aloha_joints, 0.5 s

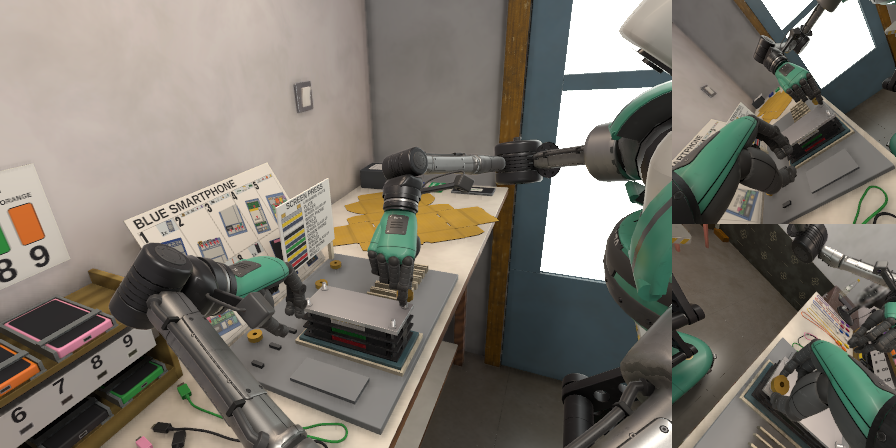R joints 75 37 -69 107 97 -71 -35, 404 10 117, 0 1 -100, -17 98 1, 12, tips 15 28 124, 15 66 126, 7 45 63, -10 43 56, -22 42 51. L joints 54 47 -28 84 111 -90 -64, 505 201 166, 0 -35 -94, 1 94 -35, 17, tips 15 -31 125, 23 -63 125, 6 -63 125, -10 -41 66, -21 -39 59. Torso joints 258. Base. Camera 198 558 494, 47 -79 -38, -87 -48 -9
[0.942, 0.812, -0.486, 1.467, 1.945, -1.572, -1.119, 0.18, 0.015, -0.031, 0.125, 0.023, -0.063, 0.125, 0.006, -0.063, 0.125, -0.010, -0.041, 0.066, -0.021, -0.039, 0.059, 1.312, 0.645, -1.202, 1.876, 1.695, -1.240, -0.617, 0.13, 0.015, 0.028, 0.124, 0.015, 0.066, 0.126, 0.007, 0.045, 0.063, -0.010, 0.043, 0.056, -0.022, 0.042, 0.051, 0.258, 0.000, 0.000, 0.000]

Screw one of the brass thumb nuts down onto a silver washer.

[0.942, 0.813, -0.485, 1.467, 1.945, -1.572, -1.119, 0.18, 0.015, -0.031, 0.125, 0.023, -0.063, 0.125, 0.006, -0.062, 0.125, -0.010, -0.040, 0.065, -0.022, -0.040, 0.059, 1.309, 0.644, -1.205, 1.879, 1.690, -1.237, -0.615, 0.00, 0.016, 0.039, 0.121, 0.016, 0.054, 0.123, 0.007, 0.045, 0.063, -0.010, 0.042, 0.057, -0.022, 0.042, 0.051, 0.258, 0.000, 0.000, 0.000]
